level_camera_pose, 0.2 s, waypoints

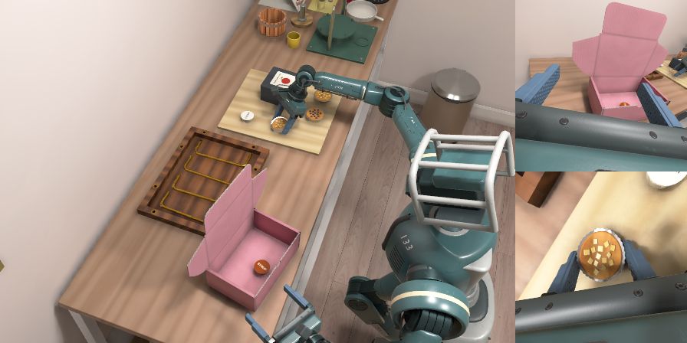R 85 1406 1369, -37 91 -20, -46 0 89, 60. L 30 1207 583, -64 7 76, 76 5 64, 110. Base. Camera 1436, 0 77 63, 100 0 0
R521851592463591480454500589060 L508802396436507576576505564110 B500500500

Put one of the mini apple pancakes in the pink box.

R521844592463591480454500589059
